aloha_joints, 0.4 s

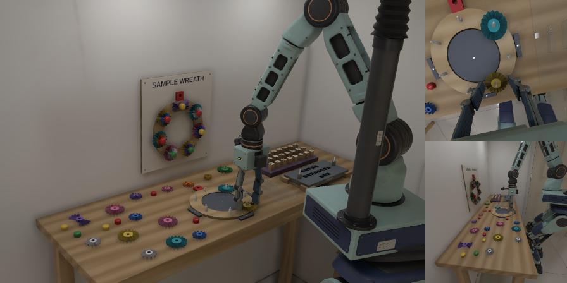R joints -29 29 9 128 -11 23 25, 327 219 812, 0 0 -100, 36 -93 0, 64. Torso joints 328. Base. Camera -856 788 1490, 88 -33 -35, -33 -94 5
[-0.498, 0.508, 0.153, 2.241, -0.184, 0.408, 0.429, 0.47, 0.328, 0.000, 0.000, 0.000]

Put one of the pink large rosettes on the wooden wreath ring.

[-0.502, 0.445, 0.214, 2.191, -0.180, 0.526, 0.480, 0.47, 0.328, 0.000, 0.000, 0.000]
